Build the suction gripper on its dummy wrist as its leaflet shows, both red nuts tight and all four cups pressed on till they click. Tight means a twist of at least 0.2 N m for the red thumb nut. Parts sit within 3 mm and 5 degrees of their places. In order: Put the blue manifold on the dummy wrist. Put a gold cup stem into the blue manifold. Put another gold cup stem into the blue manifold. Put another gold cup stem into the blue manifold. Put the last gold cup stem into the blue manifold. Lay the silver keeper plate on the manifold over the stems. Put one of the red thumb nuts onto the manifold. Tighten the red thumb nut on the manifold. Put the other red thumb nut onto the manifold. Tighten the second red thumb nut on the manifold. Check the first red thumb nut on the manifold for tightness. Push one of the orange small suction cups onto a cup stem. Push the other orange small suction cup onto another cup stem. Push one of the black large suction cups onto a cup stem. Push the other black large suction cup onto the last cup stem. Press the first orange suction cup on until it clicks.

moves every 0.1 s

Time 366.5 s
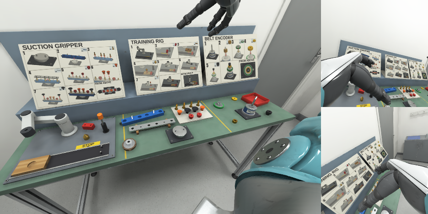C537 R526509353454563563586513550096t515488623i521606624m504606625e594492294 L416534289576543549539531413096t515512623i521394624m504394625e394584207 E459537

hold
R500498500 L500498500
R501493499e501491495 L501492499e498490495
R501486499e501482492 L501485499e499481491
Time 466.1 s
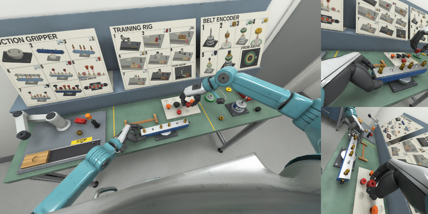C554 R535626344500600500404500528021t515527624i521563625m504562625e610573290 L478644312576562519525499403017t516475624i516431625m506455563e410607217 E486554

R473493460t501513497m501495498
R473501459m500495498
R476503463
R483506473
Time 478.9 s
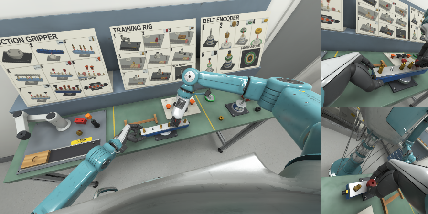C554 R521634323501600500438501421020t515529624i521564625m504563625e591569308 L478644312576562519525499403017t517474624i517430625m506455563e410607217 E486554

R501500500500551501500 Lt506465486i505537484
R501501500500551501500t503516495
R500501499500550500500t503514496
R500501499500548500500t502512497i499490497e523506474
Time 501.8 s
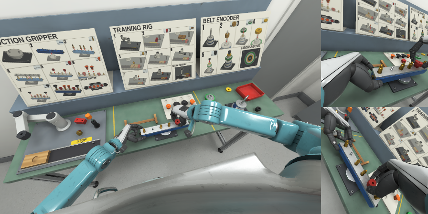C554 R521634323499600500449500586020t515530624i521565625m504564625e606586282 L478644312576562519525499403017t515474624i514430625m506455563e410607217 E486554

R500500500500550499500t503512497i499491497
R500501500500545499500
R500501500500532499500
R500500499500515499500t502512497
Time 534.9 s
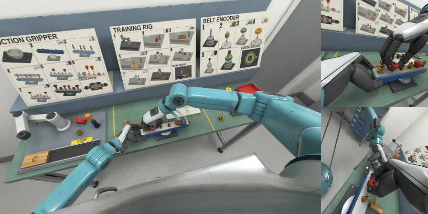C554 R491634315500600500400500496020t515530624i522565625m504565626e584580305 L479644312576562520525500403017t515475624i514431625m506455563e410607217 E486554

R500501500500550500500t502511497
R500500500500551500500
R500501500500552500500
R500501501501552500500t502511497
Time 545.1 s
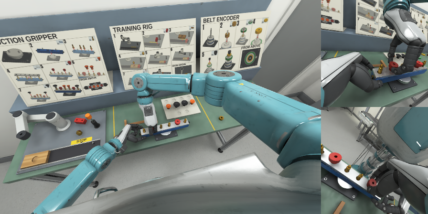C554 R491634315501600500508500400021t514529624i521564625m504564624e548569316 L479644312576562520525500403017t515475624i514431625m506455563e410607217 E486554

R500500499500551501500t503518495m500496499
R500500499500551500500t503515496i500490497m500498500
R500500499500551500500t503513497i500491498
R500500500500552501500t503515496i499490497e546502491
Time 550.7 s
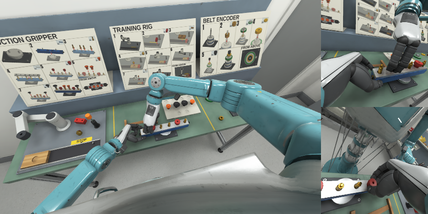C554 R491634315500600501449501414020t515530624i521565625m504564625e562575313 L478644312576562520525500403017t515475624i514431625m506455563e410607217 E486554

R500500499500551501500i499489497
R500500499499551500500e543504488
R500500500499552500500
R500500499500551501500t503517494i500490497e530510482
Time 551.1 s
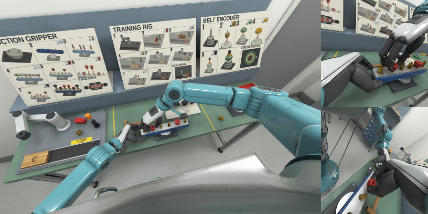C554 R491634315501600501404501474020t515530624i521565625m504564625e580578308 L479644312576562520525500403017t515475624i514431625m506455563e410607217 E486554

R500500499500550501500t502516495m501495498e520523474
R499501499500550501500
R499501500500552500500i499491497
R499500500500552500500
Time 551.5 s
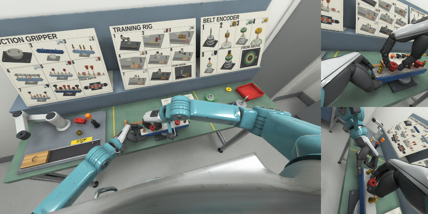C554 R491634315500600500411500546020t514530624i522565625m504564625e585588297 L478644312576562520525500403017t515475624i514431625m506455563e410607217 E486554

R499500500500552500500
R499500501500553500500
R500500501500553499500t503517495i499490497m500494498
R500500501500549499500
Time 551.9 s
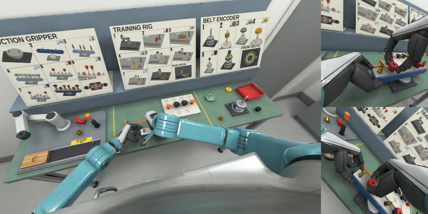C554 R491634315499600500469500595020t515530624i521565625m504564625e573602285 L479644312576562520525500403017t515474624i514431625m506455563e410607217 E486554

R500500500500544499500e457514484
R500500500501530499500
R500500500501513498500
R500500500500503499500
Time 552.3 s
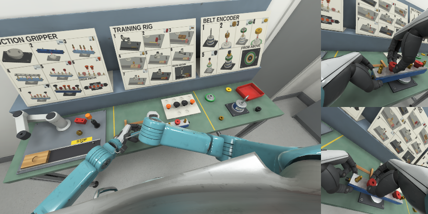C554 R491634315500600501504499600020t515530624i521565625m504564625e560606280 L479644312576562520525500403017t515475624i514431625m506455563e410607217 E486554

hold
Rt502515496i499491498m500496499
R500500500500493500500t501507498i500496499m500498499e507496506
R501500500500484500500t500499500i500501500m500501500
R501500501500470499500t500499500
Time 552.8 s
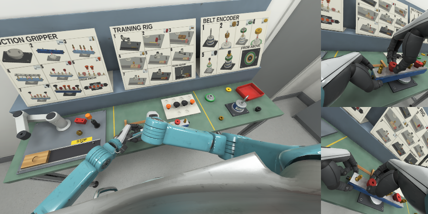C554 R491634315500600500493499600021t516529624i521566625m504564625e563605282 L479644312576562520525500403017t515475624i514431625m506455563e410607217 E486554

R500500500500457499500t499499500i500502500m500502500
R500500500499450500500t499498500i500502500m500503500e545475524
R501500500499447500500i500502500
R501500500499447500500
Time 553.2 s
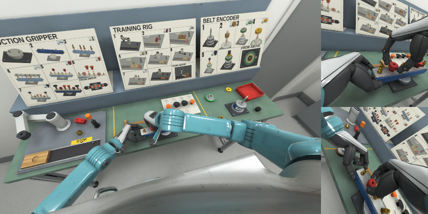C554 R491634315501600501430500571026t515526624i521568625m504567625e580596292 L478644312576562520525500403017t515475624i514431625m506455563e410607217 E486554

R501500500499447501500t500498500i500499500m500502500
R501500500499448501500i500499500
R501499501499449501500i500500501
R500499501499450500500
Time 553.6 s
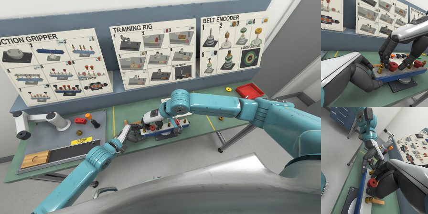C554 R491634315501600501400501502029t515525624i521568625m504569625e585581303 L478644312576562520525500403017t515475624i514431625m506455563e410607217 E486554

R499499501499450500500
R499500501499449500500
R499499500499448500500
R499500498499447500500i500500499m501503501
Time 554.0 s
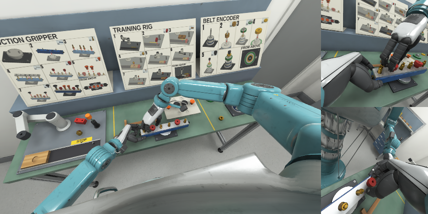C554 R491634316500600501425501433028t515525624i521570626m504566624e573576311 L478644312576562520525500403017t515475624i514431625m506455563e410607217 E486554

R499500498499446499500i500499499m501505502
R500500499500446499500m500502501
R500500499500447499500
R499500500500450499500
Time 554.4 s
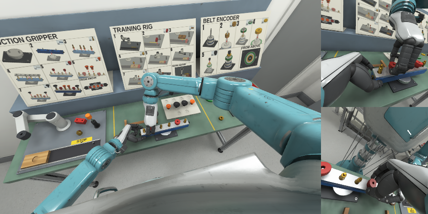C554 R491634315499600500495500400030t515525624i521569625m504570626e552573315 L479644312576562520525500403017t515475624i514431625m506455563e410607217 E486554

R499499500500455499500i500501500
R500499500501467499500e473490500
R500500500501484499500
hold
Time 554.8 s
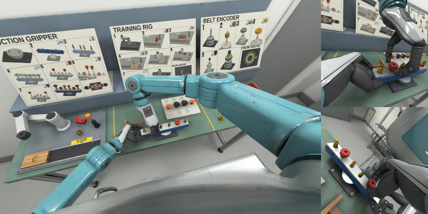C554 R491634316499600500542501409030t515525624i521569625m504570626e541569314 L479644312576562520525500403017t515475624i514431625m506455563e410607217 E486554

R500500499500500499500
hold
Rt500505500i500496500m500494499
R500500500500501500500
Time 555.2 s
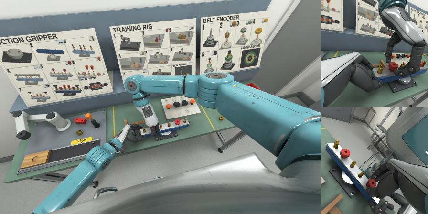C554 R491634315500600500542500409029t515525624i521569625m504569626e540569314 L479644312576562520525500403017t515475624i514431625m506455563e410607217 E486554

R500500500500502500500t500505500m500494500
R501500500500502500500t500500499m501500500
R501500500500507500500t501510497i500495499m500498499
R500501500500516500500t502520494i499489497m500495498
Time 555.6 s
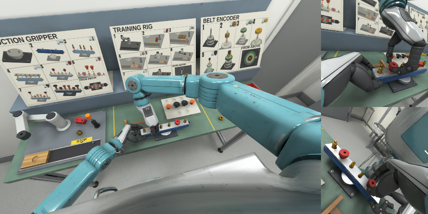C554 R491634315500600500537500407023t515528624i521566625m504565625e542570314 L479644312576562520525500403017t515475624i514431625m506455563e410607217 E486554

R500501500500528500500t503526491i499485495m500492497
R501500499500541500500i499485495
R501500499500549501500m501492497e546510500
R501500499500552501500t503522493i499486496m501493498
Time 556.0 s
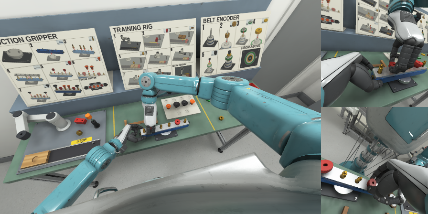C554 R491634315500600501482501402019t515530624i521565625m504564625e555573315 L479644312576562520525500403017t515475624i514431625m506455563e410607217 E486554

R500500499500552500500t503520493i499487496
R500500499499552500500t503518494i499489497m500494498
R500501500500552501500t503516495i500490497m500495498
R500501500500552501500t503515496i500491498
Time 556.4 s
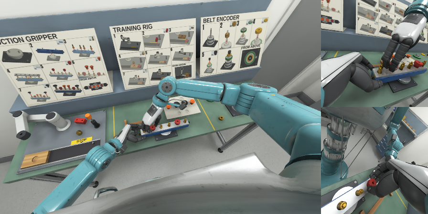C554 R491634315501600500418501443020t515530624i521565625m504564625e575577310 L479644312576562520525500403017t515475624i514431625m506455563e410607217 E486554

R500501499500551501500t502513496i499492497m500496498
R500501499500550501500i499492498e524517478
R500501499500550500500t502512497m500496499
R500501499501550500500t503514497
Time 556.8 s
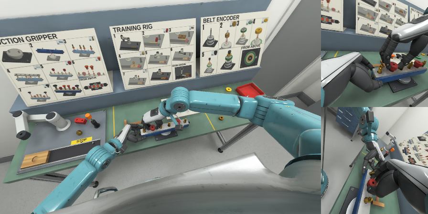C554 R491634315501600499401501515020t515530624i521566625m504564625e586583302 L478644312576562520525500403017t515475624i514431625m506455563e410607217 E486554

R499501500501551500500t503515496i499490497m501495498
R499501500501552500500t503514496
R499501500501553500500t503513496i499491497
R500501500501553500500
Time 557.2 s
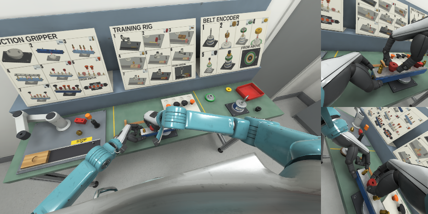C554 R491634315500600499439500579020t515530624i521565625m504564625e578597290 L478644312576562520525500403017t515475624i514431625m506455563e410607217 E486554

R500501500501550499500t502513497i500492498m500496499
R500500500501546499500
R500500500501535499500t501514496i500491498
R500500500500517499500
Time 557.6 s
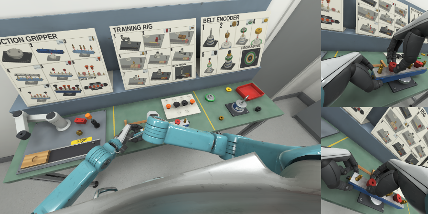C554 R491634315499600500499500600020t516530624i522565625m504564625e562606281 L479644312576562520525500403017t515475624i514431625m506455563e410607217 E486554

R500500500500505499500t502512497i499492498
Rt502511497i499493498
Rt502510497i499494498m500497499
R500501500500495500500t501506498i500496499m500498499
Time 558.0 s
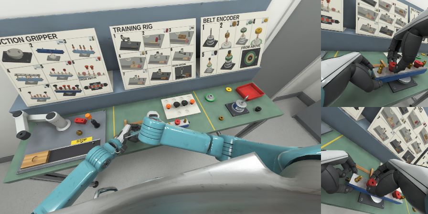C554 R491634315500600500504500600020t516530624i522565625m504564625e560606280 L479644312576562520525500403017t515475624i514431625m506455563e410607217 E486554

R500501500500487500500t500501500i500499500m500499500
R500500500500475500500t500499500i500501500m500501500
R500500500500461500500t499499500i500502500m500502500e538484519
R500501500500451500500t499498500i500502500m500503500
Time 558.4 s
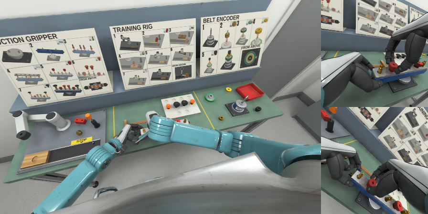C554 R491634315500600500468500595024t516528625i522567625m504565625e570603285 L479644312576562520525500403017t515475624i514431625m506455563e410607217 E486554

R501500500500448500500t499498500i500503500m500503500
R501499500499447500500t499497500i500502500m500503500
R500500500499447500500i500501500
R500500501499448501500
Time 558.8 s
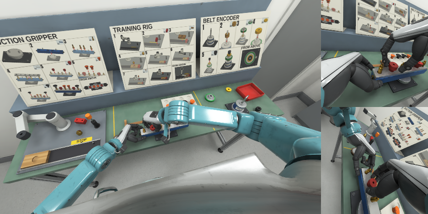C554 R491634315501600501410501544029t515525624i522569625m504568625e584590296 L479644312576562520525500403017t515475624i514431625m506455563e410607217 E486554

R500499501499449501500t500499500m500501500
R500499502499450501500
R500499502499450500500i499500500
R500499501499449500500
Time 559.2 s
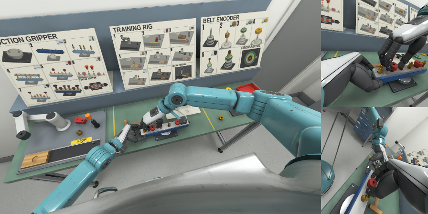C554 R491634315501600501404501471030t515524624i522569625m504569625e582579307 L479644312576562520525500403017t515475624i514431625m506455563e410607217 E486554

R499499500499448500500
R499500498499447500500
R499500498499447500500m501504501
R499500500500447499500
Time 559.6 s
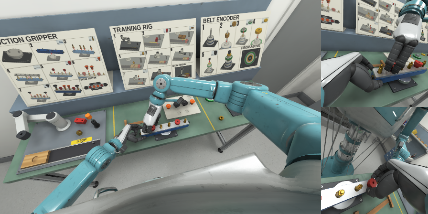C554 R491634315499600500452500412030t515524624i521570625m504569625e565575313 L479644312576562520525500403017t515475624i514431625m506455563e410607217 E486554

R499500500500447499500
R499499499500448499500
R499499499501453499500e458487501
R500500500501463499500
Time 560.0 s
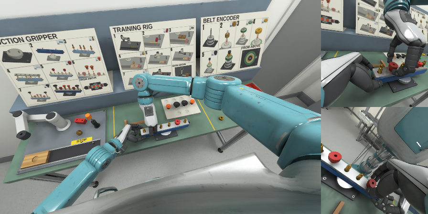C554 R491634315499600500525500403031t515524624i521570625m505570625e545571314 L479644312576562520525500403017t515475624i514431625m506455563e410607217 E486554

R500500501500479499500
hold
hold
R500500500501501499500t500502500i500499500m500499500
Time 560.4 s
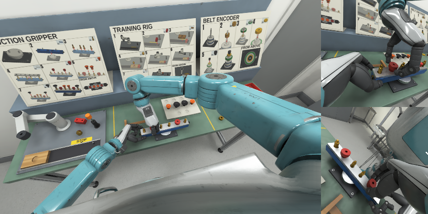C554 R491634315500600499542500409031t515524624i521570625m505570625e540570314 L479644312576562520525500403017t515475624i514431625m506455563e410607217 E486554

Rt500505500i500495500m500495500
R500500499500502500500t500505500
R500500499500504500500t500504500i500495500m500495500 Lt502465485
R500500500500512500500t500507498i500496499m500499499
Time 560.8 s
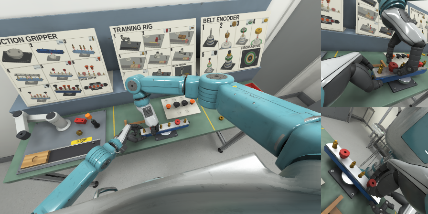C554 R491634315500600500539500408023t515527625i521566626m505565625e541570314 L479644312576562520525500403017t515475624i514431625m506455563e410607217 E486554

R500500500500522500500t501514496i500492498m500498499
R501500500500535501500t502516495i500491497m500497498
R500500499500546501500t503514496e541508501
R500500499500551500500t503515496i499490497m500495499
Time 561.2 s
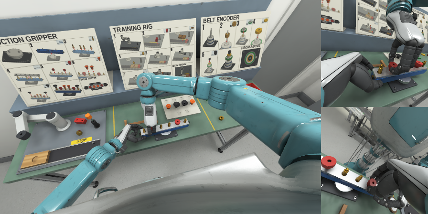C554 R491634315500600501491501400020t514530624i522565625m504565624e553573314 L479644312576562520525500403017t515475624i514431625m506455563e410607217 E486554

R500500499500551500500t503516496i499489497m500495499
R500500500500551501500t503518494i499488496
R501500500500552501500t503518495
R501500500499552501500t503516496i499490497m500496499
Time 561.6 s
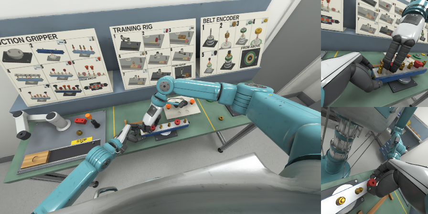C554 R491634315501600501424501435020t515530624i522565625m504564625e573577311 L478644312576562520525500403017t514474624i514430625m506455563e410607217 E486554

R500500500499552501500t503514496m500497499
R499501499500551500500t503513497i499491498e527513481
R500500499500550500500t502510497i499492498m500497499e517522476
R500500499500550500500t502509497m500498499
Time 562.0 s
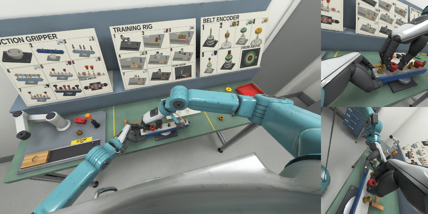C554 R491634315500600500400500505020t515530624i521565626m504564625e585583302 L479644312576562520525500403017t514474624i514430625m506455563e410607217 E486554

R500501500500551500500t502509498i499493498
R499501500500552500500t502508498
R499500500500553500500t502510498i500492498
R500501500500553500500t502511497
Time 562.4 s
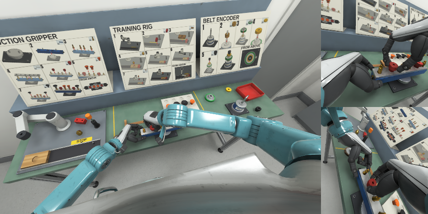C554 R491634315500600499431500573021t515529624i521565625m504564625e580596291 L479644312576562520525500403017t514474624i514430625m506455563e410607217 E486554

R500501500501552499500
R500500500501548499500
R500500500500542499500
R500500500500526499500e472506492
